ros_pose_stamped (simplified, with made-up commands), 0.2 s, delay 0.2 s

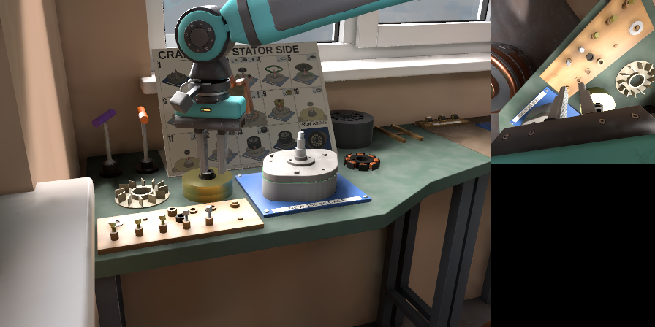R 775 -31 105, -1 0 -100, 100 -8 -1, 22. Base. Camera 611 690 396, 14 -92 -36, -99 -14 -1
pose: {position: {x: 0.7746, y: -0.0308, z: 0.1054}, orientation: {x: -0.736, y: -0.677, z: 0.004, w: 0.002}}
gripper: {position: 0.0217}
base: {forward: 0.0000, left: 0.0000, turn_left: 0.000}

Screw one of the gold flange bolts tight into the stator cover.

pose: {position: {x: 0.8462, y: 0.0418, z: 0.0780}, orientation: {x: -0.541, y: -0.841, z: -0.001, w: -0.002}}
base: {forward: -0.0001, left: 0.0000, turn_left: 0.000}
